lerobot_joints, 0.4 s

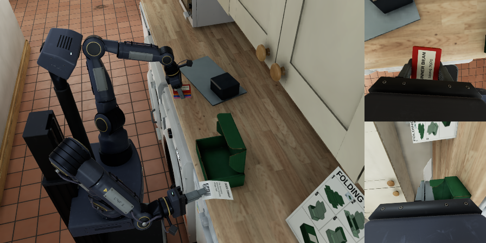R joints 34 -8 -10 140 -72 -62 115, 408 -307 185, 97 26 0, 0 0 -100, 0. L joints -36 -2 -41 105 -20 59 -6, 416 317 133, 28 -3 -96, -9 -100 0, 57. Torso joints 472. Base. Camera 297 -954 1164, 6 72 -69, 99 -13 -5
{"right_j1.pos": 33.7, "right_j2.pos": -7.9, "right_j3.pos": -10.1, "right_j4.pos": 140.2, "right_j5.pos": -71.8, "right_j6.pos": -62.4, "right_j7.pos": 114.8, "right_grip.pos": 0, "left_j1.pos": -35.6, "left_j2.pos": -1.8, "left_j3.pos": -41.2, "left_j4.pos": 105.4, "left_j5.pos": -20.1, "left_j6.pos": 58.7, "left_j7.pos": -5.7, "left_grip.pos": 52, "t1.pos": 471.9, "forward.pos": 0.0, "left.pos": 0.0, "turn_left.pos": 0.0}

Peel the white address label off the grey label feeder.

{"right_j1.pos": 33.7, "right_j2.pos": -7.9, "right_j3.pos": -10.0, "right_j4.pos": 140.3, "right_j5.pos": -71.8, "right_j6.pos": -62.4, "right_j7.pos": 114.8, "right_grip.pos": 0, "left_j1.pos": -35.6, "left_j2.pos": -1.8, "left_j3.pos": -41.2, "left_j4.pos": 105.4, "left_j5.pos": -20.1, "left_j6.pos": 58.8, "left_j7.pos": -5.8, "left_grip.pos": 47, "t1.pos": 471.9, "forward.pos": 1.0, "left.pos": -5.4, "turn_left.pos": 0.2}
